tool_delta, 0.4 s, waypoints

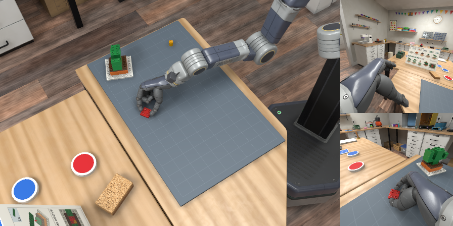R -123 1102 690, -27 79 -55, -90 0 44, 16, tips 15 24 124, 15 67 126, 6 44 74, -10 40 66, -21 39 60. L 406 839 479, -76 64 -4, 21 30 93, 96, tips 15 12 123, 21 -106 124, 4 -106 125, -13 -107 122, -28 -104 102. Base. Camera 1125, -3 85 52, 100 4 0

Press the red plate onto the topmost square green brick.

R500500500500500500484t501508498i501490497m500500497r500500497l500500498 L500500500 B500500500
